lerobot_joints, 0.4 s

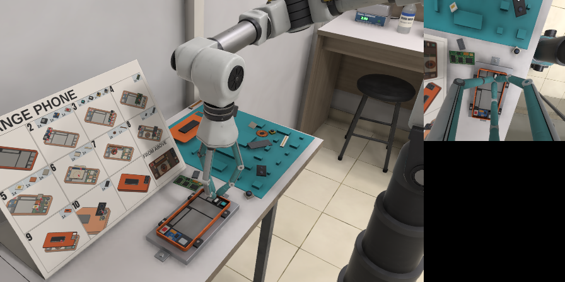R joints 69 8 -92 92 -112 86 106, 377 130 51, 0 0 -100, -93 36 0, 5, tips 0 -8 200, 8 5 199, -8 4 199. Torso joints 437. Base. Camera 50 680 626, 43 -70 -56, -84 -54 3
{"j1.pos": 68.8, "j2.pos": 7.9, "j3.pos": -92.4, "j4.pos": 91.8, "j5.pos": -111.9, "j6.pos": 85.6, "j7.pos": 106.3, "grip.pos": 3, "thumb_x.pos": 0.0, "thumb_y.pos": -8.4, "thumb_z.pos": 199.6, "index_x.pos": 7.7, "index_y.pos": 4.6, "index_z.pos": 199.4, "middle_x.pos": -7.6, "middle_y.pos": 4.0, "middle_z.pos": 199.5, "t1.pos": 436.6, "forward.pos": 0.0, "left.pos": 0.0, "turn_left.pos": 0.0}

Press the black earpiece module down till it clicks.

{"j1.pos": 70.1, "j2.pos": 8.1, "j3.pos": -94.1, "j4.pos": 89.5, "j5.pos": -110.3, "j6.pos": 83.2, "j7.pos": 86.4, "grip.pos": 0, "thumb_x.pos": 0.0, "thumb_y.pos": -2.2, "thumb_z.pos": 198.8, "index_x.pos": 1.6, "index_y.pos": 0.9, "index_z.pos": 198.6, "middle_x.pos": -1.6, "middle_y.pos": 0.7, "middle_z.pos": 198.7, "t1.pos": 436.6, "forward.pos": 0.0, "left.pos": 0.2, "turn_left.pos": 0.0}
